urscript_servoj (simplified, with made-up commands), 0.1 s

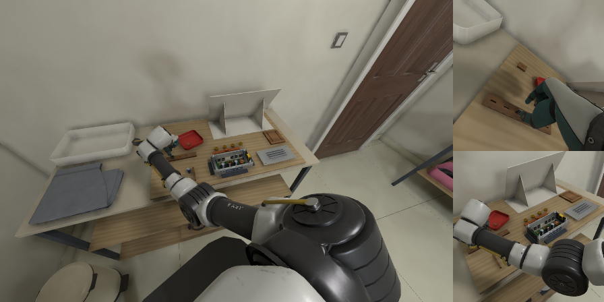R joints 45 -11 54 -31 -66 38, 671 -173 69, 2 -1 -100, 89 -46 2, 9, tips 15 30 125, 15 64 126, 6 44 74, -10 40 66, -22 39 60. Torso joints 357. Base. Head -39 45. Camera 70 -53 658, 52 -44 -73, -63 -78 2
servoj([0.7790, -0.1961, 0.9425, -0.5370, -1.1523, 0.6582])
rq_move(231)
set_thumb([0.015, 0.030, 0.125])
set_index([0.015, 0.064, 0.126])
set_middle([0.006, 0.044, 0.074])
set_ring([-0.010, 0.040, 0.066])
set_little([-0.022, 0.039, 0.060])
set_torso([0.357])
set_base([0.000, 0.000, 0.0000])
set_head([-0.6806, 0.7923])

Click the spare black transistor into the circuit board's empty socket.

servoj([0.7431, -0.2033, 0.9559, -0.5762, -1.1185, 0.6896])
set_index([0.015, 0.063, 0.126])
set_little([-0.021, 0.039, 0.060])
set_base([0.000, 0.000, -0.0002])
